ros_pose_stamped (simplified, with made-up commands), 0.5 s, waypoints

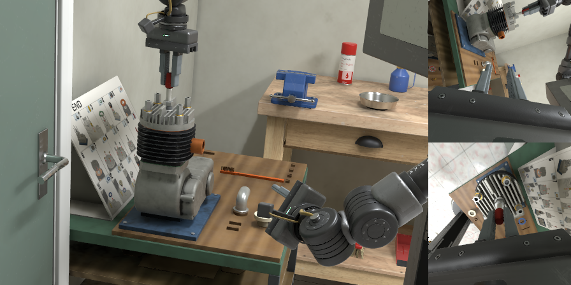R 632 -172 1167, -1 0 -100, 68 -74 0, 17. L 537 225 1031, 1 -100 -9, -53 -8 84, 30. Base. Camera 1110 1360 1542, -35 -89 -31, -94 34 8
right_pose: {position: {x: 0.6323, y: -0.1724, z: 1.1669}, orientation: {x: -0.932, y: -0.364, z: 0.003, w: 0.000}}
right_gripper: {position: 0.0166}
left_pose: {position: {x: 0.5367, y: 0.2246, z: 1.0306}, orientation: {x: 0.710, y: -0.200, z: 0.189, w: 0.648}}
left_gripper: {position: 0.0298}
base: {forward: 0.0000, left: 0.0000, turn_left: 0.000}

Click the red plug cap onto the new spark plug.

right_pose: {position: {x: 0.6328, y: -0.1728, z: 1.1572}, orientation: {x: -0.932, y: -0.364, z: -0.003, w: -0.001}}
right_gripper: {position: 0.0001}
left_pose: {position: {x: 0.5366, y: 0.2251, z: 1.0307}, orientation: {x: 0.712, y: -0.199, z: 0.187, w: 0.647}}
base: {forward: 0.0000, left: -0.0001, turn_left: 0.000}
